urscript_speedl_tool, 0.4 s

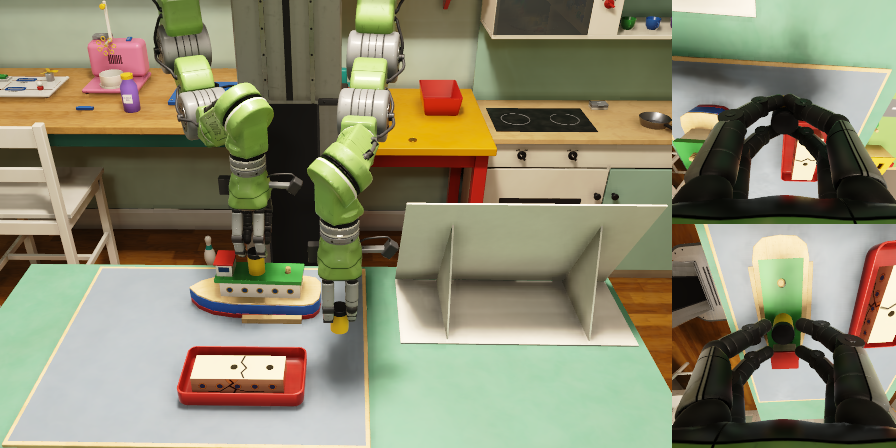R -150 660 1007, 0 100 0, -7 0 -100, 26, tips 18 -21 147, 18 21 147, -18 21 147, -18 -21 147. L 3 696 857, 0 100 -1, 1 -1 -100, 0, tips 20 5 145, 18 -7 145, -18 -7 145, -18 8 145. Base. Camera 1585, 0 52 85, 100 0 0

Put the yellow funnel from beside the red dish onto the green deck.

speedl(in_tool([-0.062, -0.023, -0.056, -0.01, -0.01, -1.05]), a=5) # right
rq_move(203) # right
set_thumb([0.000, 0.000, 0.000]) # right
set_index([0.000, 0.000, 0.000]) # right
set_middle([0.000, 0.000, 0.000]) # right
set_ring([0.000, 0.000, 0.000]) # right
speedl(in_tool([-0.094, -0.044, -0.111, 0.01, -0.01, -0.40]), a=5) # left
rq_move(255) # left
set_thumb([0.000, 0.000, 0.000]) # left
set_index([0.000, 0.000, 0.000]) # left
set_middle([0.000, 0.000, 0.000]) # left
set_ring([0.000, 0.000, 0.000]) # left
set_base([0.000, 0.000, 0.000])
